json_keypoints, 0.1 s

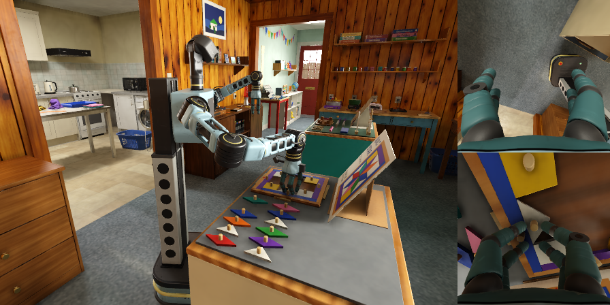R 479 -253 39, 1 1 -100, 64 76 1, 21, tips 19 -18 131, 19 19 131, -19 17 131, -19 -17 131. L 355 450 260, 0 0 -100, 0 -100 0, 112, tips 19 66 131, 19 -66 131, -19 -66 131, -19 66 131. Base. Camera 274 -1193 504, -6 95 -31, 100 6 0
{"right": {"points": [477.2, -254.1, 159.0, 465.6, -268.7, 38.7, 491.9, -237.6, 39.3], "thumb": [18.6, -18.3, 130.9], "index": [18.6, 18.6, 130.7], "middle": [-18.6, 17.0, 130.6], "ring": [-18.6, -17.2, 130.6]}, "left": {"points": [355.2, 450.0, 380.2, 354.9, 384.1, 260.2, 355.0, 515.8, 260.2], "thumb": [18.6, 66.1, 131.1], "index": [18.6, -66.1, 131.0], "middle": [-18.6, -66.1, 131.0], "ring": [-18.6, 66.1, 131.0]}, "base": [0.0, 0.0, 0.000]}

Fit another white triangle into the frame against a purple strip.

{"right": {"points": [476.8, -255.8, 164.7, 465.3, -270.4, 44.5, 491.5, -239.3, 45.1], "thumb": [18.6, -18.4, 130.9], "index": [18.6, 18.3, 130.6], "middle": [-18.6, 17.3, 130.7], "ring": [-18.6, -17.9, 130.8]}, "left": {"points": [355.4, 449.9, 380.1, 355.2, 384.1, 260.1, 355.3, 515.8, 260.1]}, "base": [0.1, 0.0, 0.000]}
